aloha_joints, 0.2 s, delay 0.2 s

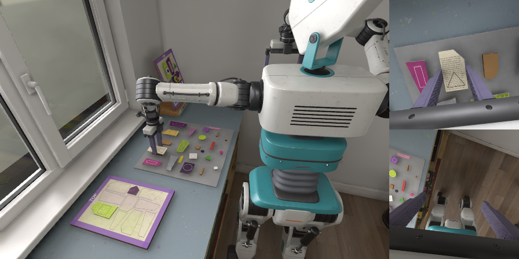R joints 117 6 -85 87 -63 98 -95, 371 40 1151, 0 0 -100, 0 -100 0, 128. L joints 57 106 -98 92 -80 50 60, 206 638 802, 0 0 -100, 98 -20 0, 52. Torso joints 391. Base. Camera -673 280 1590, 80 14 -59, 14 -99 -4
[0.993, 1.853, -1.707, 1.603, -1.401, 0.880, 1.048, 0.41, 2.047, 0.102, -1.488, 1.526, -1.099, 1.710, -1.663, 1.00, 0.391, 0.000, 0.000, 0.000]

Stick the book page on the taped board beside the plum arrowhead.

[1.033, 1.981, -1.763, 1.604, -1.334, 0.890, 0.888, 0.38, 2.049, 0.102, -1.487, 1.525, -1.098, 1.711, -1.663, 1.00, 0.390, 0.000, 0.000, 0.000]
